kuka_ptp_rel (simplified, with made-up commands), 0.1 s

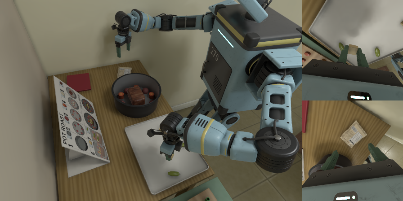R joints 75 34 -53 70 64 -105 63, 559 -307 179, 0 0 -100, -60 -80 0, 92. L joints 94 63 -109 105 84 -78 7, 384 374 79, -11 9 -99, -60 -80 -1, 26. Torso joints 519. Base. Camera 579 716 808, -16 -67 -72, -99 14 8

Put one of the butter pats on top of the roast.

R: PTP_REL {A1 -0.03, A2 0.04, A3 0.01, A4 0.08, A5 0.01, A6 -0.01, A7 0.04}
L: PTP_REL {A1 1.50, A2 -1.44, A3 1.65, A4 1.12, A5 1.54, A6 -2.19, A7 -0.56}
L: GRIP(25.0)
